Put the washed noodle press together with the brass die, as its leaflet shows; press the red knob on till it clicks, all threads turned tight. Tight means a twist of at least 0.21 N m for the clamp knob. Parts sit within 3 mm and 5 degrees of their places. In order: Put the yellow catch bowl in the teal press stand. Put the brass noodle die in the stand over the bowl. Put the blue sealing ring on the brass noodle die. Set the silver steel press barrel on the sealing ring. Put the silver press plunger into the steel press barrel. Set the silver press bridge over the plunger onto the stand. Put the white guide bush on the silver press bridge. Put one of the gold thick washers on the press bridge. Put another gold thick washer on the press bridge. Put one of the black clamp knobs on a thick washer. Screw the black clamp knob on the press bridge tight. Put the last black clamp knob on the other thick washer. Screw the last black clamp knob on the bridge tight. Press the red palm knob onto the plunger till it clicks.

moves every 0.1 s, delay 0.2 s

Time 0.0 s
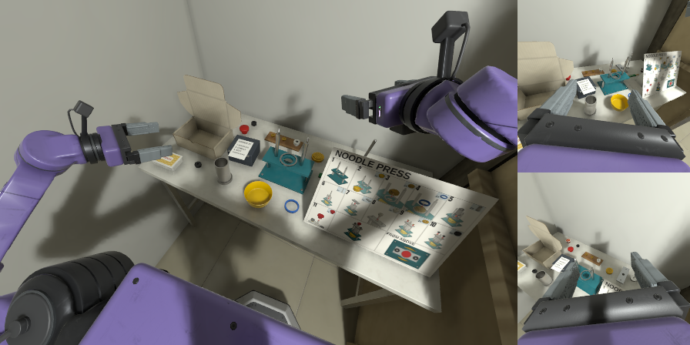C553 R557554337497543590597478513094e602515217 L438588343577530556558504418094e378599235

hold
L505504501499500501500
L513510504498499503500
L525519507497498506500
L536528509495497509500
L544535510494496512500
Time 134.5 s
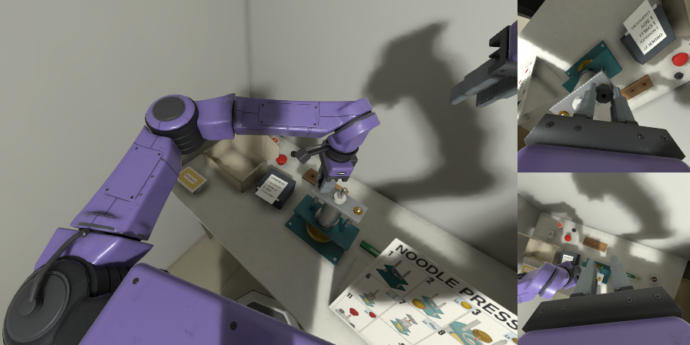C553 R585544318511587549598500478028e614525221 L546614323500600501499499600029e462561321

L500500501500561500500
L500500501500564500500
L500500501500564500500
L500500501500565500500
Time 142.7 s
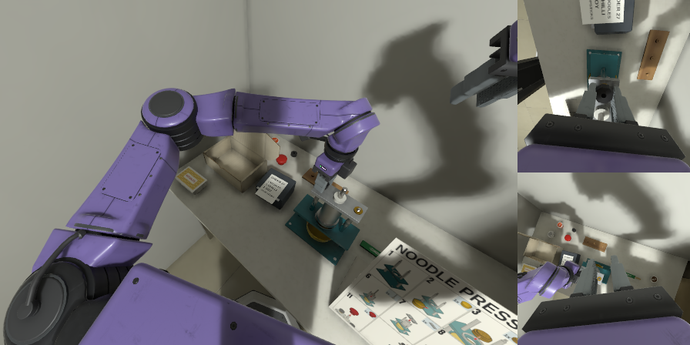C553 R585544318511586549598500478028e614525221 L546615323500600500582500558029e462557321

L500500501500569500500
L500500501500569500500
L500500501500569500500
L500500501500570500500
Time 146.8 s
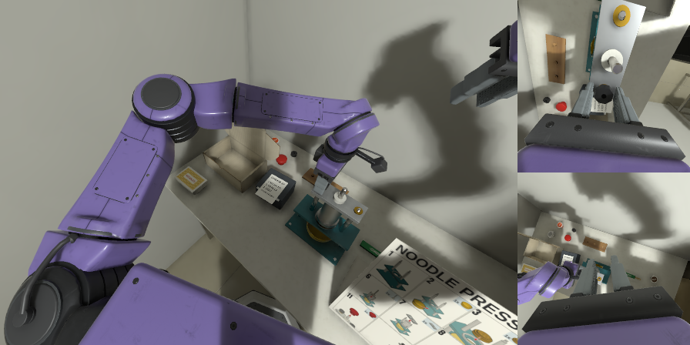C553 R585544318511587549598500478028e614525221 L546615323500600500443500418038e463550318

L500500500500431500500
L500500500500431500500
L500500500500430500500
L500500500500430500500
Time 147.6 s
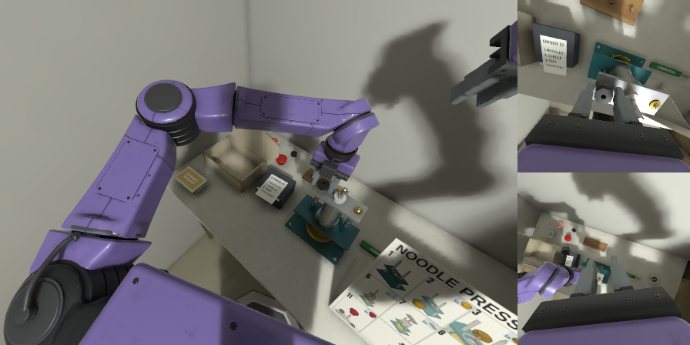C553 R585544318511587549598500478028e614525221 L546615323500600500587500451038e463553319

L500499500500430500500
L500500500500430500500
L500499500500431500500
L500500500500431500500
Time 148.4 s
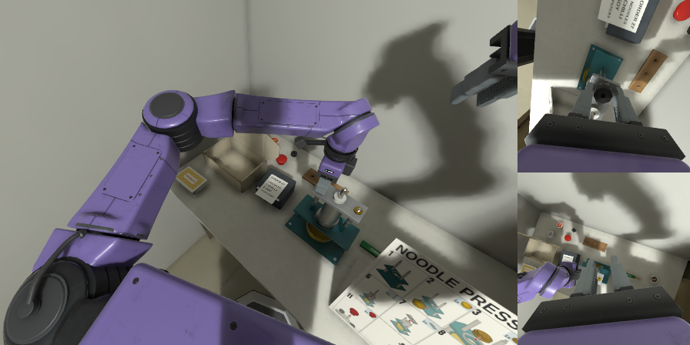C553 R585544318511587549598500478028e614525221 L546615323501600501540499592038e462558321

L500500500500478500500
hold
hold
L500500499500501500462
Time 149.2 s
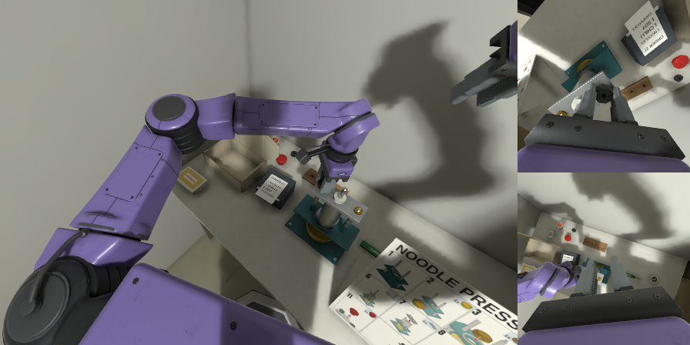C553 R585544318511587549598500478028e614525221 L546615323500600500496500600029e462560321

hold
L500500500500512500500
L500500500500526500500
L500500500500544500500
L500500501500555500500
L500500501500562500500
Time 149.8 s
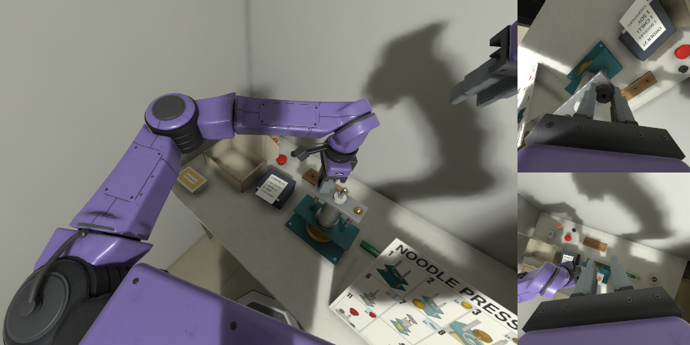C553 R585544318511587549598500478028e614525221 L546615323500600500514500599029e462560321

L500500501500564500500
L500500501500564500500
L500500501500564500500
L500500501500565500500
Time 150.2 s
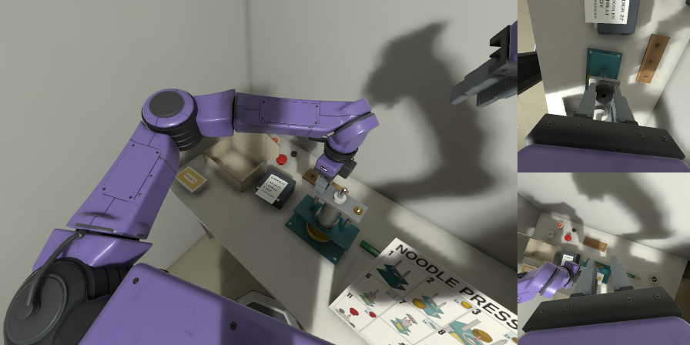C553 R585544318511586549598500478028e614525221 L546615323500600500577500564029e462557321

L500500501500565500500
L500500501500565500500
L500500501500564500500
L500500501500564500500
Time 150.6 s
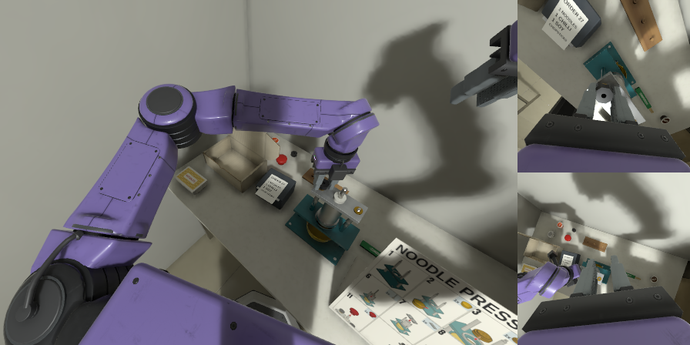C553 R585544318511586549598500478028e614525221 L546615323500600500600500492029e462555320

L500500501500565500500
L500500501500565500500
L500500501500565500500
L501500501500564500500
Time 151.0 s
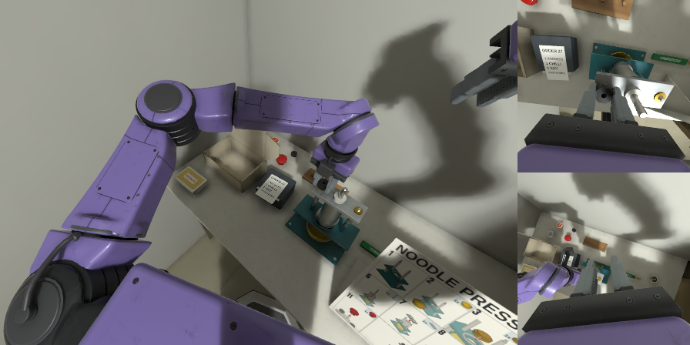C553 R585544318511586549598500478028e614525221 L546615323500600500565500424029e462553319

L501500501500564500500
L501500501500565500500
L501500500500565500500
L501500500500565500500
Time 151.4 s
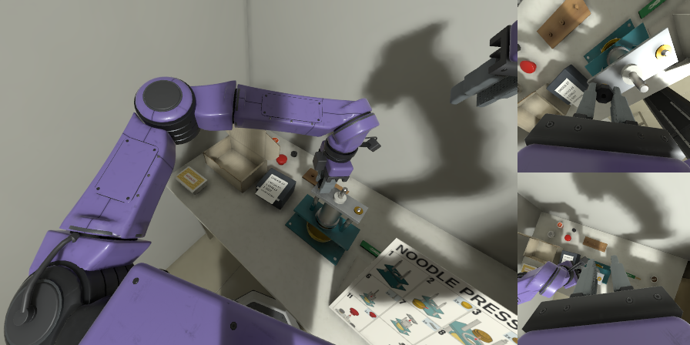C553 R585544318511586549598500478028e614525221 L546615323500600500494500400029e463551319

L500500500500565500500
L500500500500565500500
L500500500500564500500
L500500500500560500500
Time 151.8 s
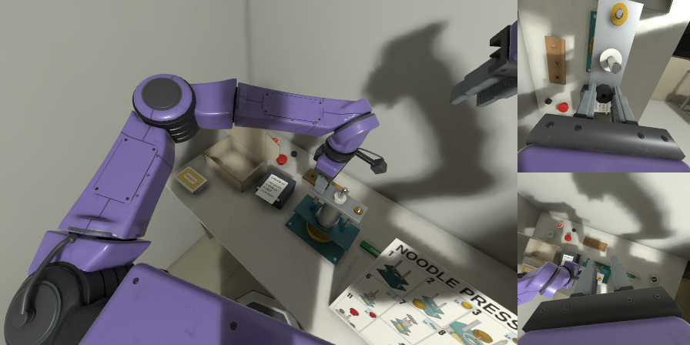C553 R585544318511587549598500478028e614525220 L546615323500600500425500434029e463550318

L500500500500556500500
L500500500500550500500
L500500500500544500500
L500500500500538500500
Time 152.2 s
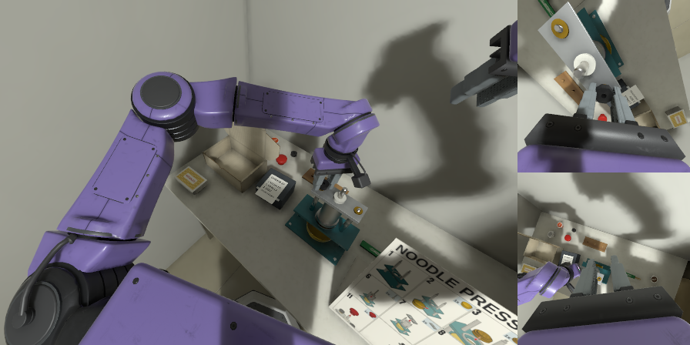C553 R585544318511587549598500478028e614525221 L546615323500600500400500491029e463549318

L500500500500533500500
L500500500500527500500
L500500500500521500500
L500500500500513500500
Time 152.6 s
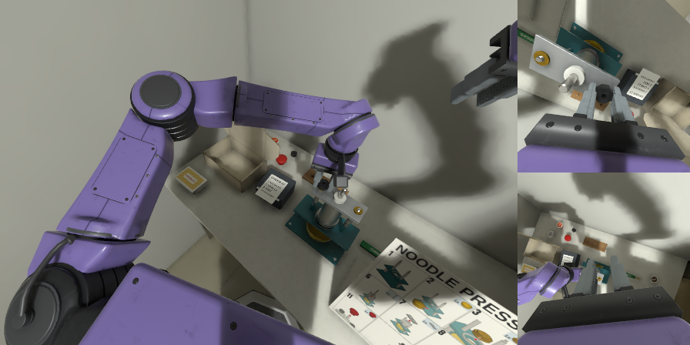C553 R585544318511587549598500478028e614525221 L546615323500600500408500538029e463548317

hold
L500500500500503500500
hold
hold
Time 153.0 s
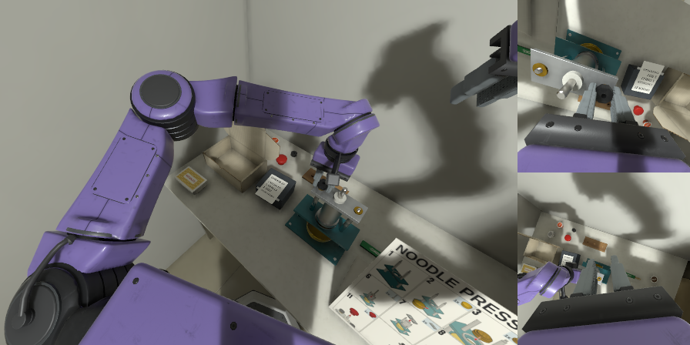C553 R585544318511587549598500478028e614525221 L546615323500600500416500554029e463548317

L500500500500501500510
L500500500500501500509
hold
hold
hold
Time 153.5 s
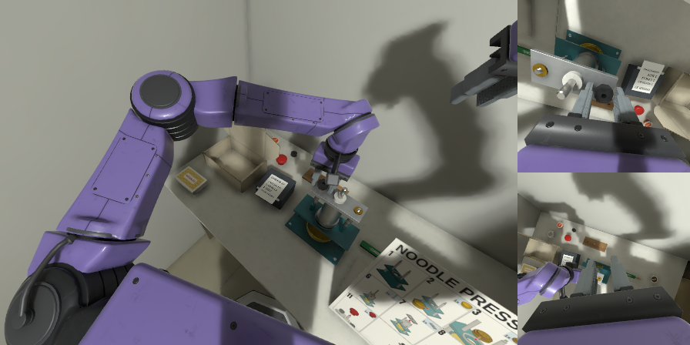C553 R585544318511587549598500478028e614525221 L546615323500600500417500555038e463548317

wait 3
L500500500500487500500
L499500500500472500500
L499500500500453500500
L500500500500441500500
L500500500500434500500
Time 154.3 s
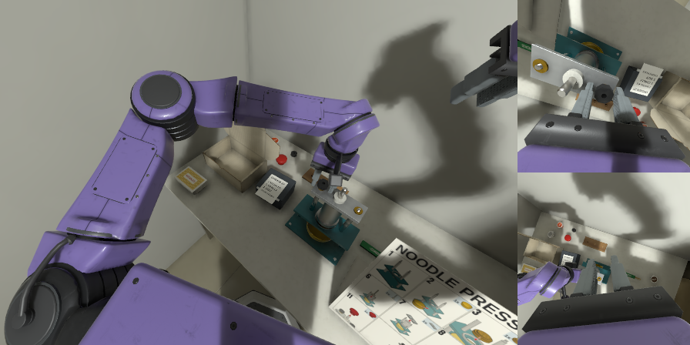C553 R585544318511587549598500478028e614525221 L546615323500600500410500544038e463548317

L500500500500432500500
L500500500500431500500
L500499499500431499500
L500499499500431499500
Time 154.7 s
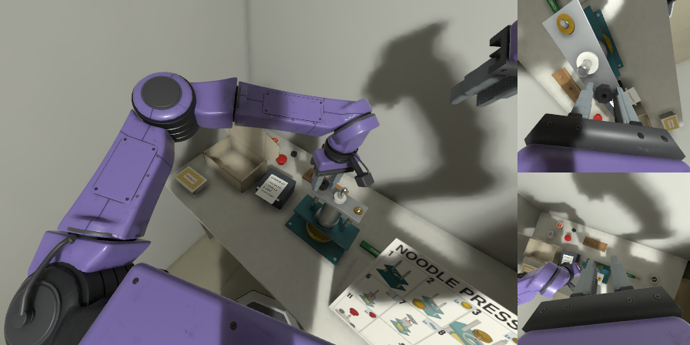C553 R585544318511587549598500478028e614525221 L546615323500600500402500482038e463549318

L500500500500431500500
L500500500500431500500
L500500500500432500500
L500500500500440500500
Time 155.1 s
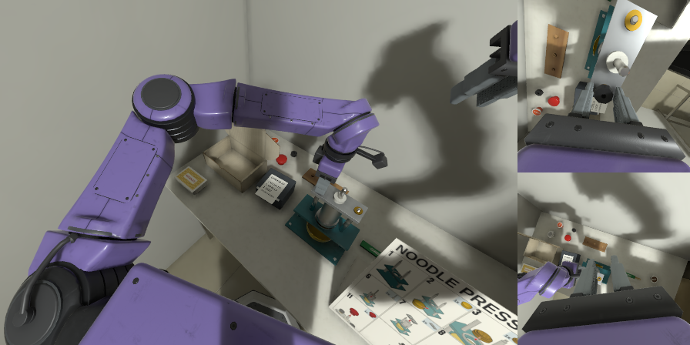C553 R585544318511587549598500478028e614525221 L546615323500600500456500410038e463550318

L500500500500452500500
L500500500500470500500
hold
hold
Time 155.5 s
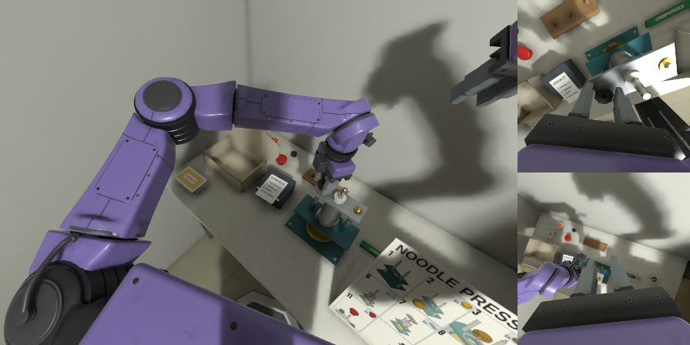C553 R585544318511587549598500478028e614525221 L546615323500600500527500404038e463552319

hold
hold
L499490500
R500499500 L498480501
R500494500 L493470504500496500500
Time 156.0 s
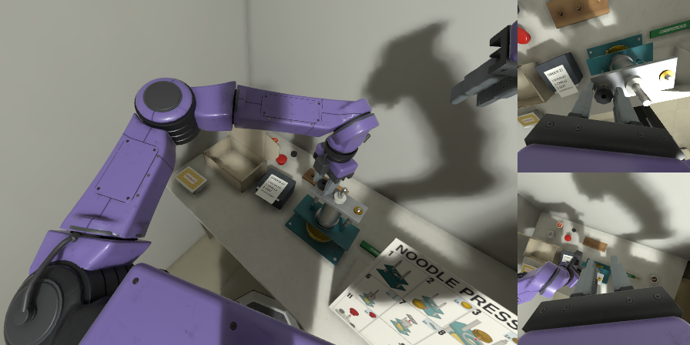C553 R585544318511587549598500478028e614525221 L546615323500600500539500408038e463552319

R499488499 L486468507500492500500
R499479499 L478472510500486500500
R499474500 L472481514500481500500
R499475500 L463489519500478500500
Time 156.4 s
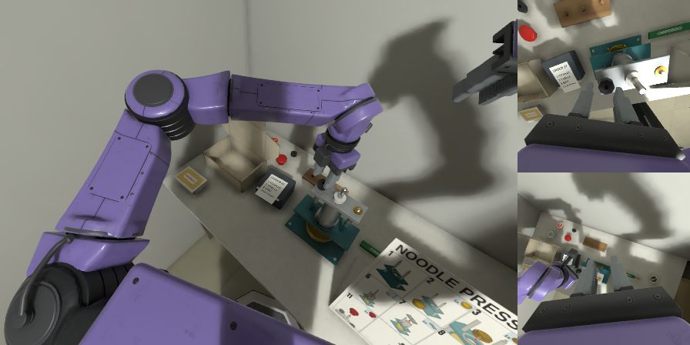C553 R585543318511587549598500478028e613525221 L545608324500600500541500409038e460548318

R500481501e494495505 L455495524500477500500
R500488501e498499506 L449498528500478500500
Re501502506 L446501531500478500500
L447503531499478501500
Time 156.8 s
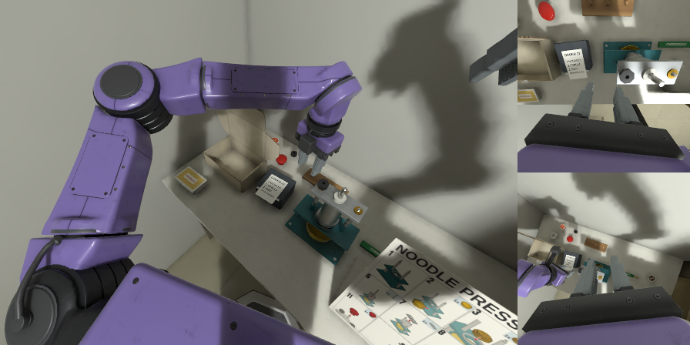C553 R585535318511587549598500478028e610522222 L535602329501600500560500420038e449545319

L449505529499478501500
L453504526500478501500
L458504522500479501500
L468503517500483501500
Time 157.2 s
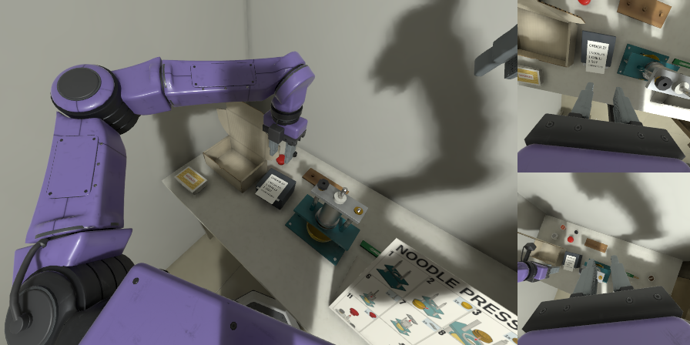C553 R585533318511587549598500478028e611522223 L514602341501600500581499442038e433547318

L477503512500488501500
L488502507500493500500
L494501504500496500500
hold
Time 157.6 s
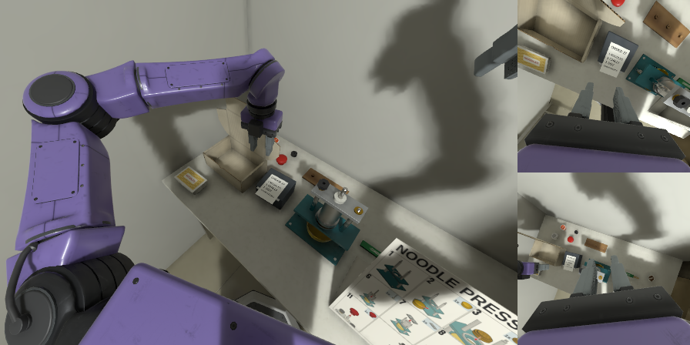C553 R585533318511587549598500478028e611522223 L502604347501600500592499461038e424548317

hold
hold
hold
B500500493
B500500482
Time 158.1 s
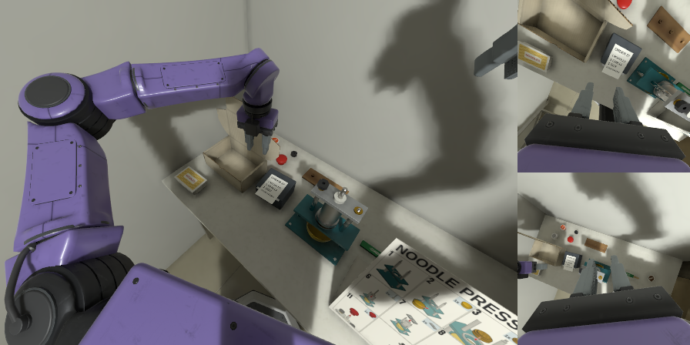C553 R585533318511587549598500478028e611522223 L500604348501600500593499464038e422549316

B500500468
R502500498500501500500 L502499499 B500500455
B500500444
R502499498 L502500499 B500500434
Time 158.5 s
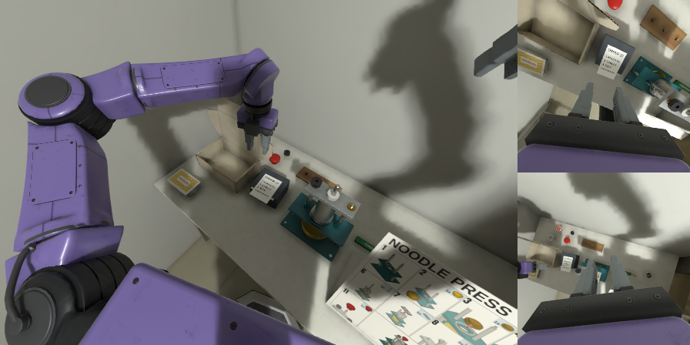C553 R585533318511587549598500478028e611522223 L501604348501600500593499464038e423549316

B500500427
R501499499 L501500500 B500500422
B500500420
B500500419
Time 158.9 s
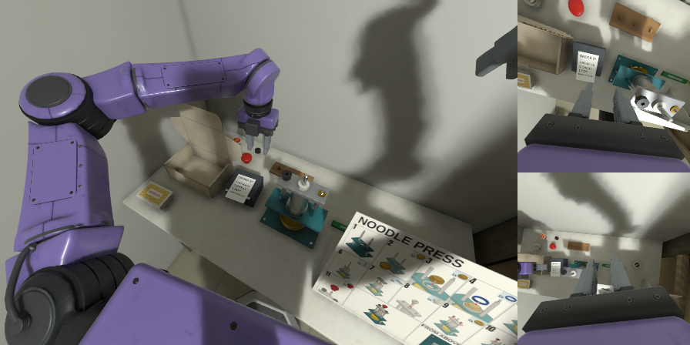C553 R586533318512587549597500477028e610522226 L501604348501600500593499464038e420549314

R500500499 B500500421
B500500425
B500500432
B500500441
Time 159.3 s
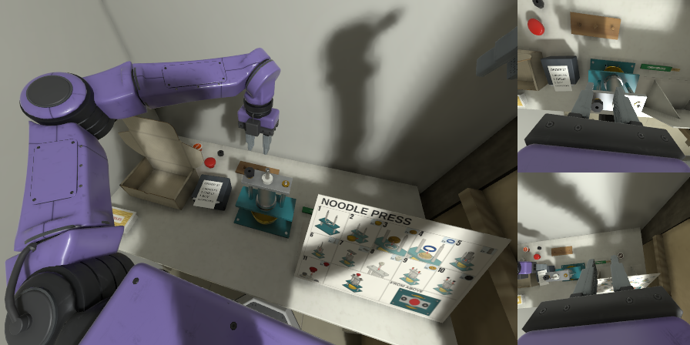C553 R586533318512587549597500477028e610522222 L501604348501600500593499464038e423549316

B500500452
R498500501 B500500463
L498500500 B500500476
hold
